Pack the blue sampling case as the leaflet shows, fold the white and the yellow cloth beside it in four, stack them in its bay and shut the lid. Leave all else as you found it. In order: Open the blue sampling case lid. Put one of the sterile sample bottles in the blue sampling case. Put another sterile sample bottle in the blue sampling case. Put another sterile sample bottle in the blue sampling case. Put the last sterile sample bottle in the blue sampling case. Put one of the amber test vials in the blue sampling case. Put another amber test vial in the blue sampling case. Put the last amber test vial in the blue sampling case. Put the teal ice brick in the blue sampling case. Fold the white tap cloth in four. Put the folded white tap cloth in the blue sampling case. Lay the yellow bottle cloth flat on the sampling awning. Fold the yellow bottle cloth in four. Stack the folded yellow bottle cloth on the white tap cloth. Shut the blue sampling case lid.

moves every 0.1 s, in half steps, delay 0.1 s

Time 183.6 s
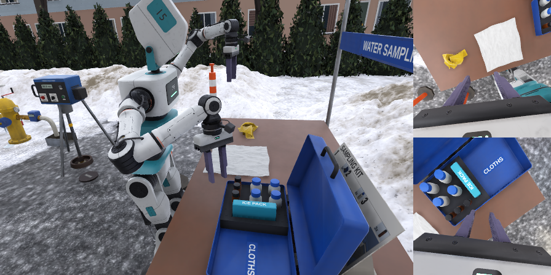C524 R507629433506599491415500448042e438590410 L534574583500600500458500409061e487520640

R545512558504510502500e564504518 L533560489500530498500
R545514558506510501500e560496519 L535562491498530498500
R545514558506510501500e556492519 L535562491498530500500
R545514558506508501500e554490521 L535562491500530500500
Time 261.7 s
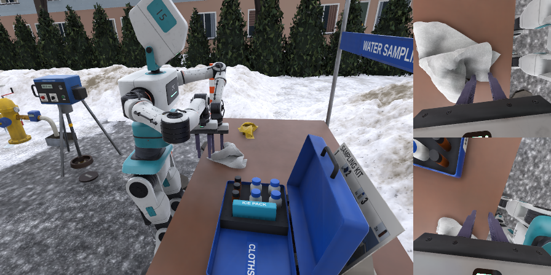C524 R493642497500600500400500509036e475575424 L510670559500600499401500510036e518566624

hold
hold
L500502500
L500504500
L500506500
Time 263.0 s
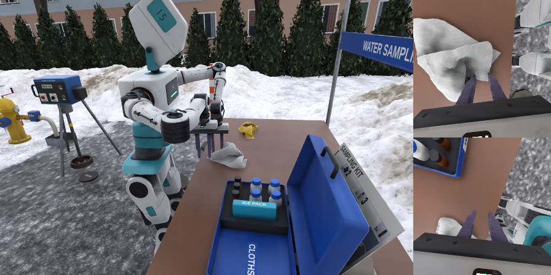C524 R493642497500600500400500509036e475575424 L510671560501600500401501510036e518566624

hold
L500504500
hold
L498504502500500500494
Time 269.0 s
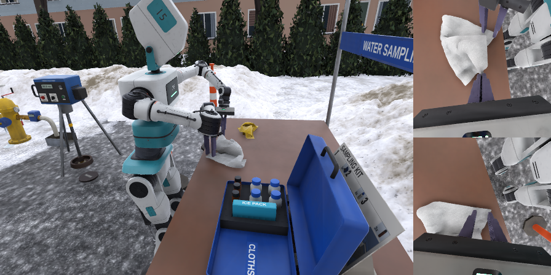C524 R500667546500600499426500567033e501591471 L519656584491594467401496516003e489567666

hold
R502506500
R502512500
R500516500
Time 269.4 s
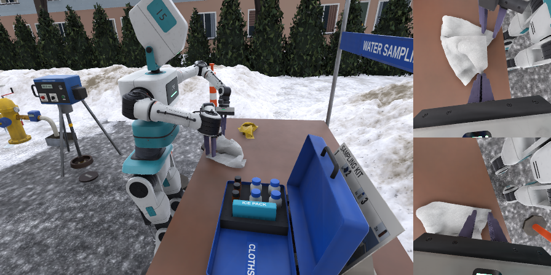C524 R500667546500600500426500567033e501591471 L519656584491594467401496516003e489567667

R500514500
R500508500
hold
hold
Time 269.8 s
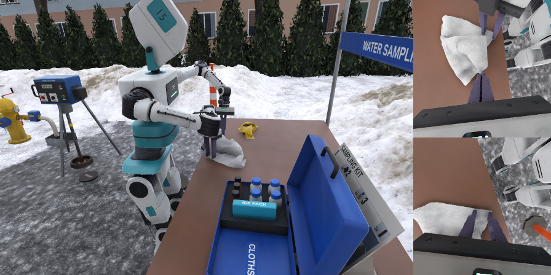C524 R500670546500600500426500567033e500592471 L519656584491594467401496516003e489567667

hold
R500504500
hold
R500504500
R500504500
R500504500
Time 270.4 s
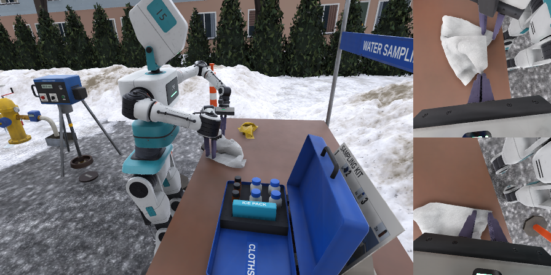C524 R500670546500600500426500567033e500593471 L519656584491594467401496516003e489567667

R500504500
hold
R500504500
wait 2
R500504500500502500494
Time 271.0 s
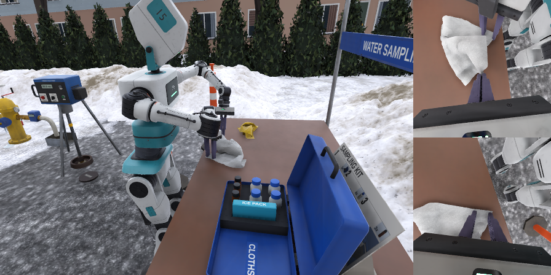C524 R500671546500600500426500567033e500593471 L519656584491594467401496516003e489567667

hold
hold
hold
R500506498500500500494
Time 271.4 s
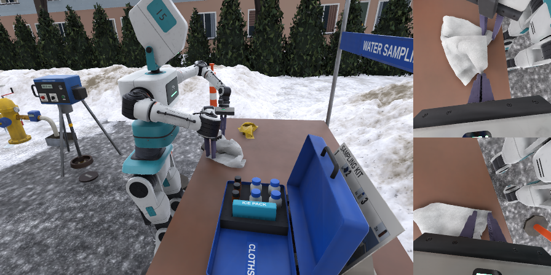C524 R500671546500600500426500567027e500593471 L519656584491594467401496516003e489567667

hold
R500506498500500500494
hold
R500506498500500500494
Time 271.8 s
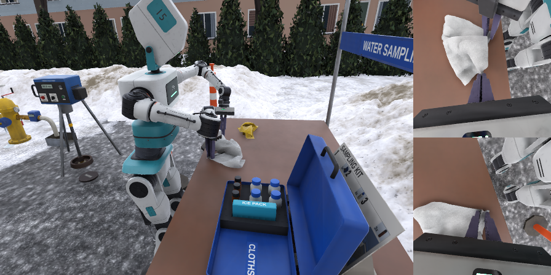C524 R500671546500600500426500567016e500593471 L519656584491594467401496516003e489567667

hold
R500506498500500500497
hold
R500506498500500500497
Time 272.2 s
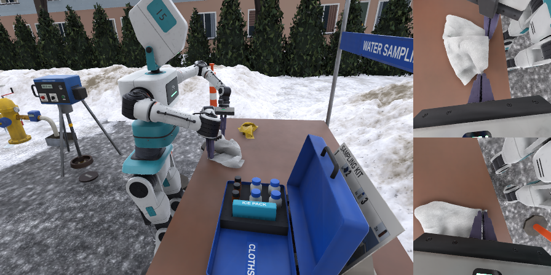C524 R500671546500600500426500567004e500593471 L519656584491594467401496516003e489567667

hold
hold
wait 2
R500506498498500500504
hold
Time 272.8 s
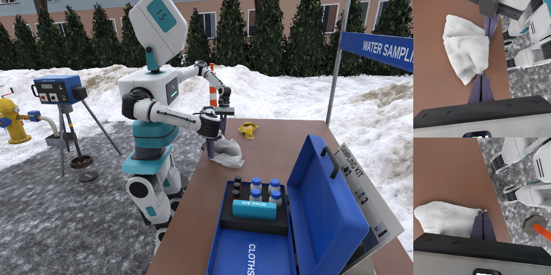C524 R500671546500600500426500567002e500593471 L519656584491594467401496516003e489567667

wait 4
R500504498
hold
R500506498
hold
hold
R501496492500498500500 L500492498502502500500
R503486486500496500500 L500484496506502497500
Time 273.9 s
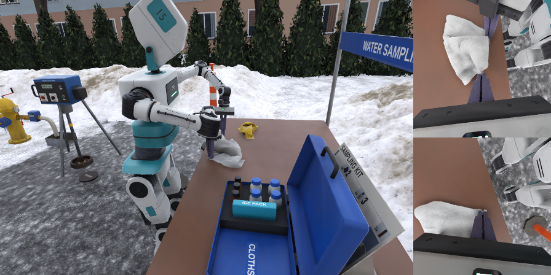C524 R500671546500600500426500567002e500593471 L519656584491594467401496516003e489567667

R502470482500492500500 L501476492508502497500
R502460478500490500500 L501468490508502497500
R504452474500488500500 L501460490510504497500e515470485
R503444468500486500500 L501454488512504497500
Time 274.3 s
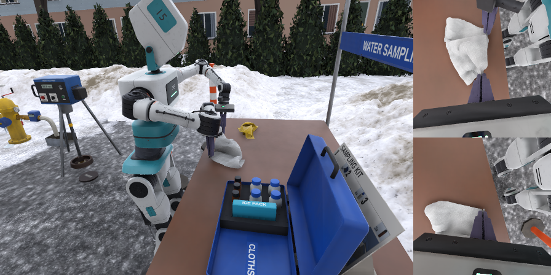C524 R501664541500600500422500562002e500589467 L519650582492596472402497518003e491564665

R503440466500486500500 L499452488514504497500
R503440464500486500500 L497452488514504497500
R501440464500484502500 L497450488512502497500
R497442462498484502500 L495450486512500497500
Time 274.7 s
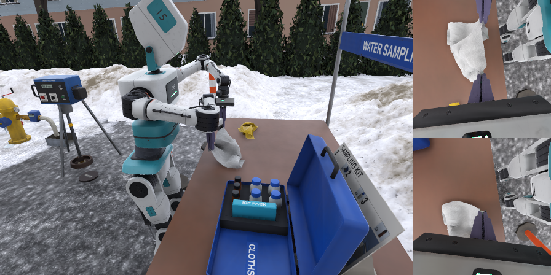C524 R501651533501600501415500553002e499582459 L519639579495598482402498520003e495557660

R496444460498486500500 L495450486512500497500e513460471
R496444458500486500500 L495450486512500497500e511458471
R494444456500486500500 L495450488512500497500e509462471
R494446456498486500500 L493450491512502497500e507464471
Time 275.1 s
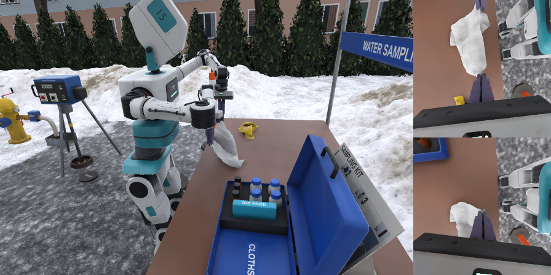C524 R500638524500600501410500543002e496574450 L518628576498600491402499520003e498549654

R494446458498486500500 L493448493512502497500e504464474
R494444460498486502500 L496448496512500499500e502464476
R495442462500484502500 L496448498
R495440466500484500500 L494448499502500500500
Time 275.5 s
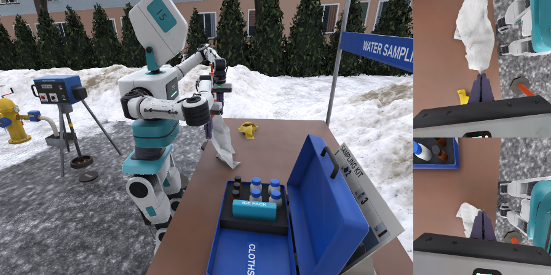C524 R499625515500600500405500533002e491568442 L516616575499600500402499521003e499540648

R493436472498488500500 L492448501
R494434478498492500500 L490448501
R494434482500494500500e479446490 L490448501
R495434484500496500500e477442490 L490448501
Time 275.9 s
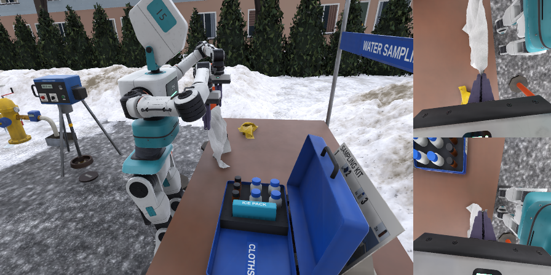C524 R498611509500600500403500524002e486561437 L515604575500600500402500520003e496536648

R493432487500496500500e480450496 L486450501
R493436489e475448494 L486452503
R495444492500498502500e480454500 L490458503
R496452496498496502500e484460503 L490464501
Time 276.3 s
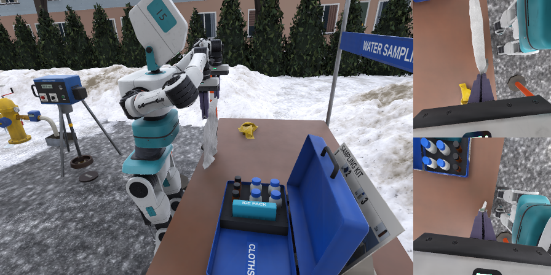C524 R496596507500600501402500522002e481549435 L512593575500600500402500520003e493533648

R498462498e486466503 L492472501
R498472500500498500500e488474501 L494480503
R498486500
L500498500
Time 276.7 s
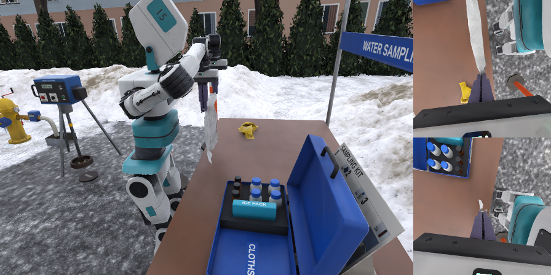C524 R495588506500600500402500520002e478541436 L510588576500600500402500520003e492530648

hold
hold
hold
hold
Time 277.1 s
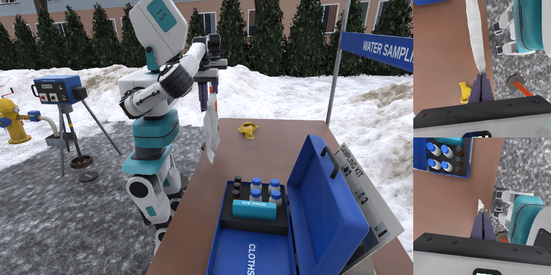C524 R495588506500600500402500520002e478541436 L510588576499600500402499520003e491530648

hold
hold
hold
hold
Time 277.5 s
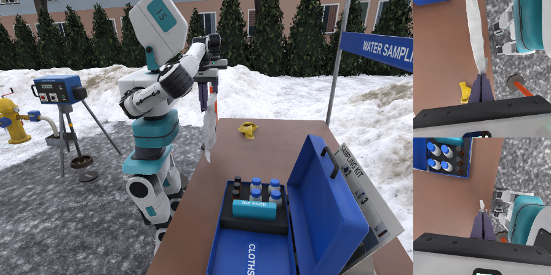C524 R495588506500600500402500520002e478541436 L510588576500600500402500520003e491530648

hold
hold
hold
hold
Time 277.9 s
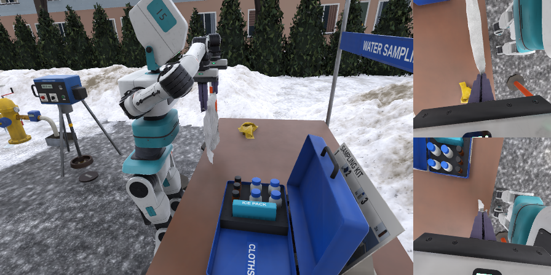C524 R495588506500600500402500520002e478541436 L510588576500600500402500520003e491530648

hold
hold
hold
hold
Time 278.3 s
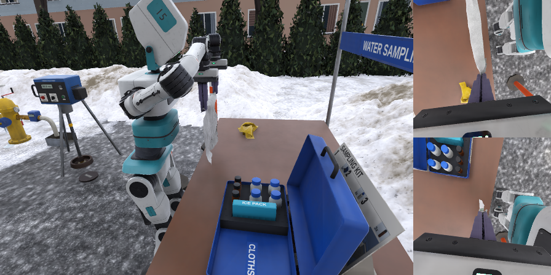C524 R495588506500600500402500520002e478541436 L510588576500600500402500520003e491530648

hold
hold
hold
hold
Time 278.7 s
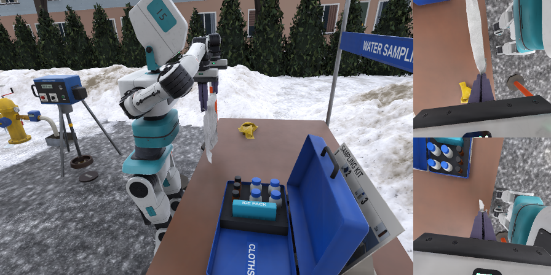C524 R495588506500600500402500520002e478541436 L510588576500600500402500520003e491530648

hold
hold
hold
hold
hold
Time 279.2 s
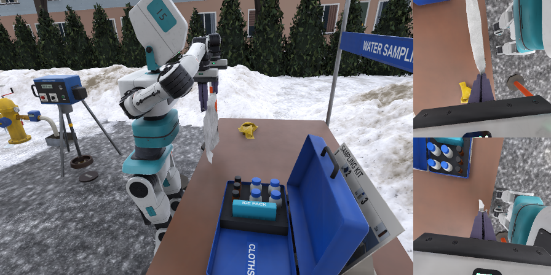C524 R495588506500600500402500520002e478541436 L510588576500600500402500520003e491530648

hold
hold
hold
hold
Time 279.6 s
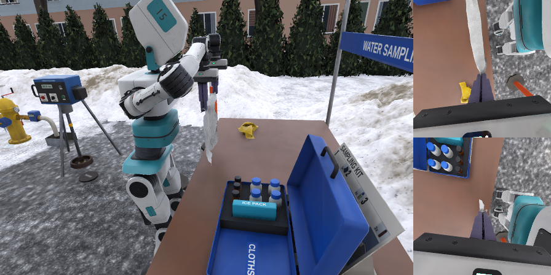C524 R495588506500600500402500520002e478541436 L510588576500600500402500520003e491530648

hold
R494502501 L494500503
R486504503 L486502503
R478504506 L478506506
R474508506 L477510508
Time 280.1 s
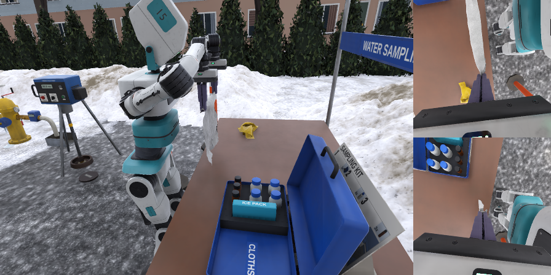C524 R494589506500600500402500520002e478541436 L509588576500600500402500520003e491530648

R478518506 L479518508500498500500e489500511
R482528506500500500500 L482528506
R492538503 L490540501500500500500
R502546498 L502548500
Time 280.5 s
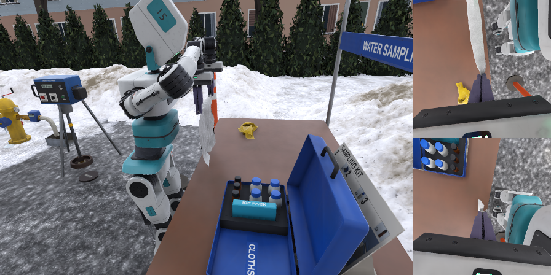C524 R489593508500600500402500520002e478542435 L504592578500600500402500520003e489531651

R512548497 L510548497
R516546497 L516546497
R524542494 L524542494
R533536491e501518494 L531538491e515508487
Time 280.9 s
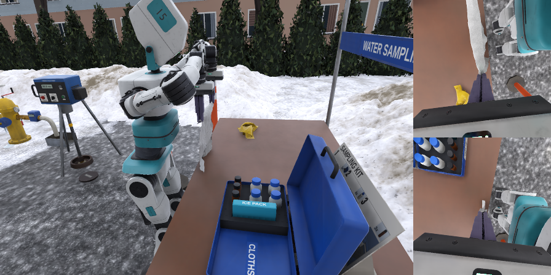C524 R491603507500600500402500520002e479547434 L506603577500600500402500520003e492535651

R539532488 L539532490
R541528488500500498500 L541528490
R539530490 L541530490
R539530490 L539532488
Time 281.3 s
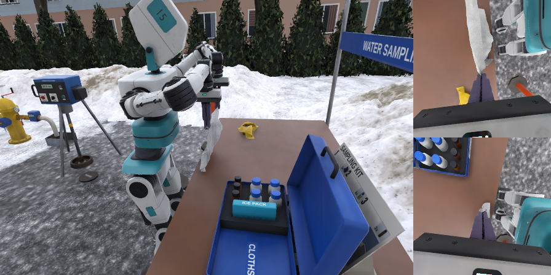C524 R499610505500600500402500520002e480552433 L514610575500600500402499520003e497537648

R539532488 L537532491
R537532489 L537532491
R537532491 L539532490
R537532491 L539530490e516506480
